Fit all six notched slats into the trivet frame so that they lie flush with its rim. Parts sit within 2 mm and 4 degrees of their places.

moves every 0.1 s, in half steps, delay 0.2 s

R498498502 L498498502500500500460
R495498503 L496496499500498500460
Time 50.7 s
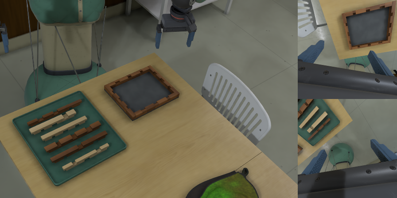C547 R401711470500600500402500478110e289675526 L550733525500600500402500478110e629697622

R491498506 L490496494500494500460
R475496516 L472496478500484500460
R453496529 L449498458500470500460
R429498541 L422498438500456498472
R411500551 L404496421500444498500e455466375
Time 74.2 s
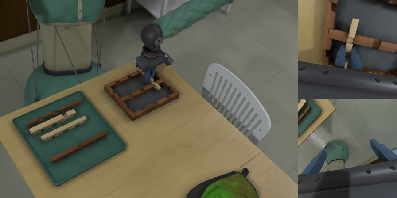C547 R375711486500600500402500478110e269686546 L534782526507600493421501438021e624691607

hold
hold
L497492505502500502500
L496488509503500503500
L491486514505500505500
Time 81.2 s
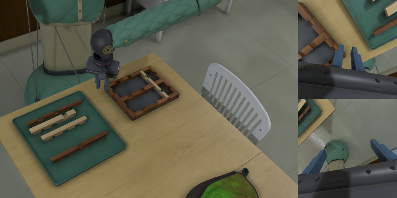C547 R375711486500600500402500478110e269686546 L485769497501600500403501524019e593678559

L385500434498560500500e391524410
L390502439500558500500e396530419
L408506449500548502500e410528436
L436506463498534502500
L466502479498520500500
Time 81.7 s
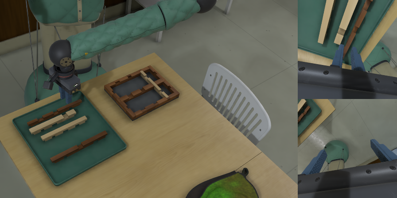C547 R375711486500600500402500478110e269686546 L455770479501600501429500570019e566681535

L486498493498510500500
hold
L500498502
hold
hold
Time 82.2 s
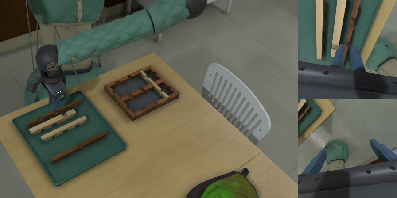C547 R375711486500600500402500478110e269686546 L448771475500600500439500579019e558684530

L498502498
L493508495
L483524487
L476538483
L480546484
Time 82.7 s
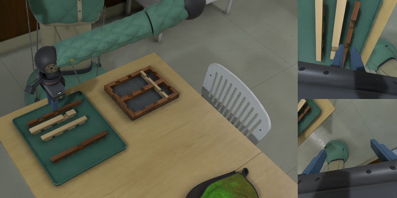C547 R375711486500600500402500478110e269686546 L446773474500600500439500579019e557684529

L488542491e473530481
L495532497
L500514502
L501502504
hold
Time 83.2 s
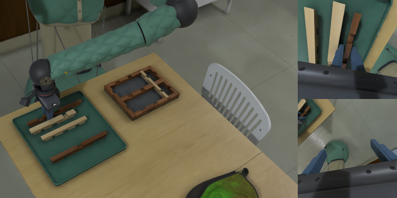C547 R375711486500600500402500478110e269686546 L443783471500600500439500579019e551690525

L500498502500500500481
hold
hold
hold
hold
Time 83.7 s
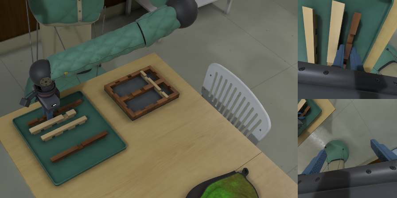C547 R375711486500600500402500478110e269686546 L443784471500600500439500579011e551691525

hold
L500488502
L502476502
L502454502
L507438503
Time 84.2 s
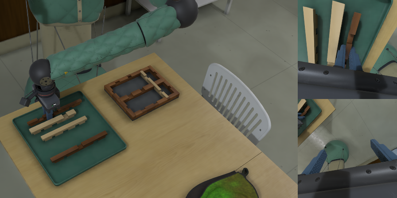C547 R375711486500600500402500478110e269686546 L442782471500600500439500579011e551691525

L520440508e513474511
L542456515
L578474525
L605492536e582502545
L624498540e595502558
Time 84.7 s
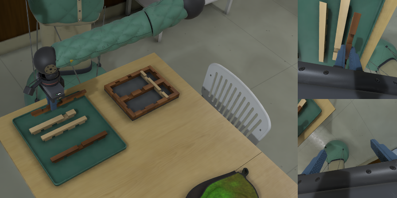C547 R375711486500600500402500478110e269686546 L448770473500600500439500579011e556684529

L628496541e597502566
L633496544e598510572
L633496544500500498500e598512578
L631498544e590514582
L633498544e588514589
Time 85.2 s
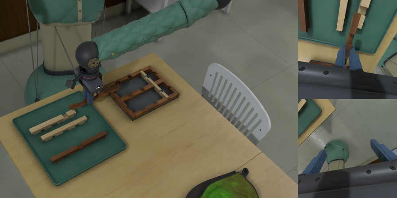C547 R375711486500600500402500478110e269686546 L481770483500600500439500579011e582683546

L635496543e585518594
L634496541e579516597
L622504540e567520589
L604510534e552522574
L573518524
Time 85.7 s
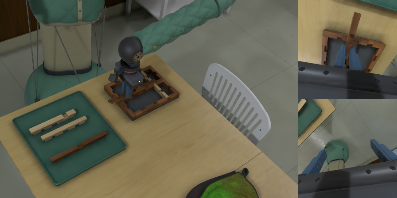C547 R375711486500600500402500478110e269686546 L515770494500600499439501579011e606686572

L546526514
L520524508
L507516503
L500506502
L500500502500498500500
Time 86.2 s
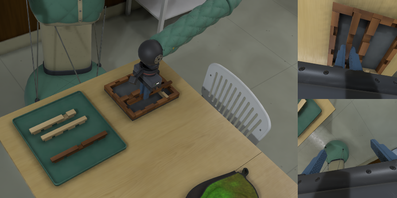C547 R375711486500600500402500478110e269686546 L529776498500600500439500579011e615691585

hold
hold
L500502502
L500506500
L500510500
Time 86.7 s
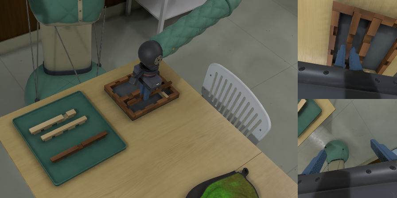C547 R375711486500600500402500478110e269686546 L529776498501600500438500579011e615691585

L500512502
L501512504
L500512502
L500512502
L500514502
